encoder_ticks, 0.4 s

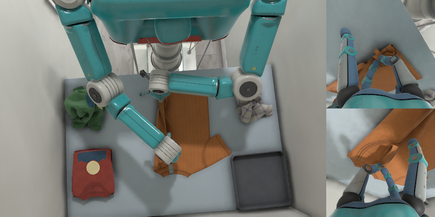R joints 52 0 -38 59 32 -90 -45, 510 -11 862, 9 7 -99, -2 100 6, 0, tips 0 -4 123, 76 0 122, 0 9 124, -75 0 122. L joints 53 6 -80 98 51 -93 100, 260 -41 842, 0 0 -100, -100 -2 0, 0, tips 0 3 121, 81 0 120, 0 -10 122, -81 0 120. Torso joints 531. Base. Camera 469 -39 1932, -13 1 -99, 4 100 0
2636,2046,1620,2720,2409,1020,1539,0,0,-4,123,76,0,122,0,9,124,-75,0,122,2653,2115,1141,3158,2633,993,3186,0,0,3,121,81,0,120,0,-10,122,-81,0,120,531,0,0,2048

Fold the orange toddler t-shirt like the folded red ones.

2643,2004,1607,2634,2393,1093,1535,0,0,29,92,76,0,121,0,-35,74,-76,0,122,2638,2135,1129,3166,2620,1007,3180,0,0,-26,93,85,0,117,0,31,78,-85,0,117,531,0,0,2048
